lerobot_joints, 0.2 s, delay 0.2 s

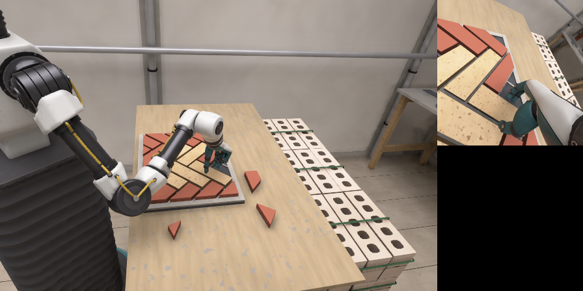R joints 9 35 111 37 -91 5, 435 -362 956, -21 -2 -98, 97 14 -21, 50, tips 16 14 125, 24 79 126, 6 79 126, -10 43 56, -22 42 51. Torso joints 424. Base. Camera -198 -885 1616, 65 51 -57, 66 -75 8
{"j1.pos": 9.4, "j2.pos": 35.0, "j3.pos": 111.5, "j4.pos": 37.2, "j5.pos": -91.4, "j6.pos": 4.8, "grip.pos": 52, "thumb_x.pos": 15.7, "thumb_y.pos": 14.5, "thumb_z.pos": 124.6, "index_x.pos": 23.7, "index_y.pos": 79.5, "index_z.pos": 125.7, "middle_x.pos": 6.0, "middle_y.pos": 79.5, "middle_z.pos": 125.6, "ring_x.pos": -10.2, "ring_y.pos": 43.0, "ring_z.pos": 55.8, "little_x.pos": -22.1, "little_y.pos": 42.0, "little_z.pos": 50.5, "t1.pos": 424.4, "forward.pos": 0.0, "left.pos": 0.0, "turn_left.pos": 0.0}

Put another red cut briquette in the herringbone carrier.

{"j1.pos": 3.7, "j2.pos": 52.7, "j3.pos": 109.9, "j4.pos": 46.8, "j5.pos": -78.3, "j6.pos": 17.9, "grip.pos": 69, "thumb_x.pos": 15.7, "thumb_y.pos": 4.9, "thumb_z.pos": 124.5, "index_x.pos": 23.7, "index_y.pos": 87.1, "index_z.pos": 125.7, "middle_x.pos": 6.0, "middle_y.pos": 87.1, "middle_z.pos": 125.6, "ring_x.pos": -10.2, "ring_y.pos": 40.6, "ring_z.pos": 61.8, "little_x.pos": -20.9, "little_y.pos": 39.2, "little_z.pos": 57.1, "t1.pos": 424.4, "forward.pos": 0.0, "left.pos": 0.0, "turn_left.pos": 0.0}
